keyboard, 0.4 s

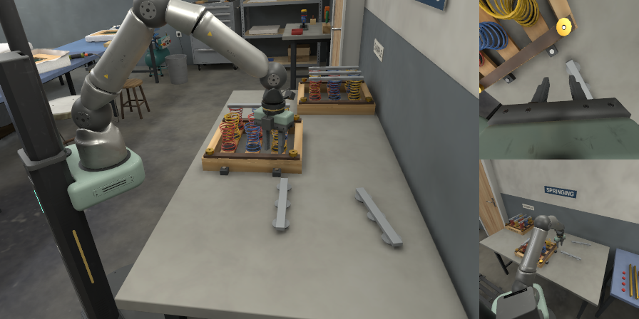R 74 499 972, -1 100 0, 82 1 -58, 39. Base. Camera 628, -3 48 88, 100 6 0

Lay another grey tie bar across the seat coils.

> d8 f62 s85 q17
